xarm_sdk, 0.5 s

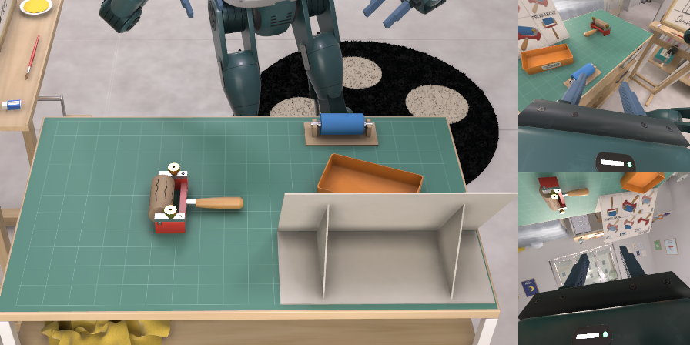R 409 -354 319, 91 2 -42, 1 100 7, 56. L 436 62 220, 27 -85 -45, -96 -25 -10, 60. Base. Camera 1925 -832 1344, -67 27 -69, 36 93 2
right.set_servo_cartesian([409.2, -354.0, 319.3, 171.0, 64.8, 171.5])
right.set_gripper_position(434)
left.set_servo_cartesian([436.2, 62.4, 220.5, -167.5, -62.7, -86.5])
left.set_gripper_position(461)
base.move(0.0, 0.0, 0.0)

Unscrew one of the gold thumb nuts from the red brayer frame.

right.set_servo_cartesian([408.3, -354.0, 320.0, 170.0, 64.8, 170.7])
right.set_gripper_position(236)
left.set_servo_cartesian([435.3, 63.4, 221.0, -167.4, -62.8, -86.4])
left.set_gripper_position(326)
